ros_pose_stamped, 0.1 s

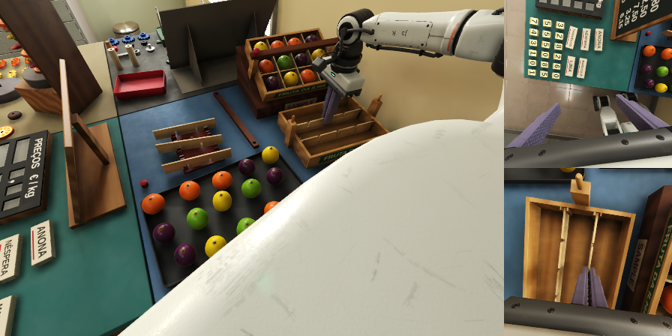R 390 -597 38, 0 -1 -100, 93 -37 0, 3. L 364 249 279, 0 0 -100, 0 -100 0, 128. Base. Head -42 52. Camera 126 -50 510, 46 -41 -79, -67 -74 0
right_pose: {position: {x: 0.3899, y: -0.5968, z: 0.0379}, orientation: {x: 0.829, y: 0.559, z: -0.002, w: 0.002}}
right_gripper: {position: 0.0030}
left_pose: {position: {x: 0.3639, y: 0.2486, z: 0.2795}, orientation: {x: 1.000, y: 0.001, z: 0.000, w: 0.000}}
left_gripper: {position: 0.1280}
base: {forward: 0.0000, left: 0.0000, turn_left: 0.000}
head: {pan: -0.732, tilt: 0.908}

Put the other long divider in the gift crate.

right_pose: {position: {x: 0.3898, y: -0.5969, z: 0.0380}, orientation: {x: 0.829, y: 0.559, z: -0.003, w: -0.002}}
right_gripper: {position: 0.0201}
head: {pan: -0.730, tilt: 0.908}
